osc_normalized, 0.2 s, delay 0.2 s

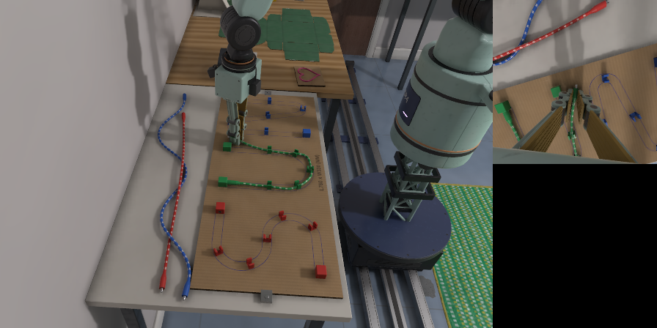R 715 223 24, 0 0 -100, -41 -91 0, 11. Camera 677 1101 757, 0 -72 -70, -100 -4 4

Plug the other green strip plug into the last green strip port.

[-0.037, 0.017, 0.011, -0.002, 0.001, 0.077, 1.00]
